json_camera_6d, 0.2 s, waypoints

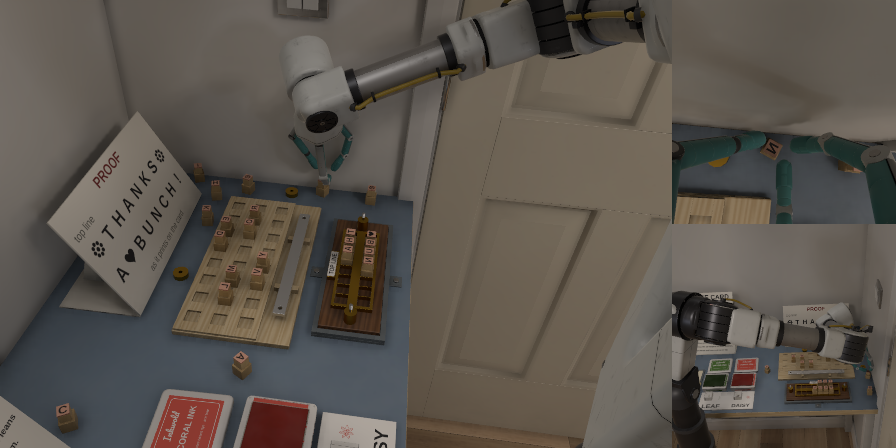R -16 -106 1104, 9 43 90, 86 42 -29, 23, tips 0 -26 199, 12 6 200, -12 7 199. Base. Camera 691, 5 -77 -64
{"arm": {"position": [-0.016, -0.106, 1.104], "rotation": [0.501, -0.798, 0.334, 0.861, 0.420, -0.289], "gripper": 0.023, "thumb": [0.000, -0.026, 0.199], "index": [0.012, 0.006, 0.200], "middle": [-0.012, 0.007, 0.199]}, "base": [0.000, 0.000, 0.000]}

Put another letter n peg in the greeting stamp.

{"arm": {"position": [-0.017, -0.103, 1.106], "rotation": [0.500, -0.799, 0.334, 0.861, 0.420, -0.286], "gripper": 0.022, "thumb": [0.000, -0.026, 0.200], "index": [0.011, 0.006, 0.200], "middle": [-0.012, 0.006, 0.200]}, "base": [0.000, 0.000, 0.000]}
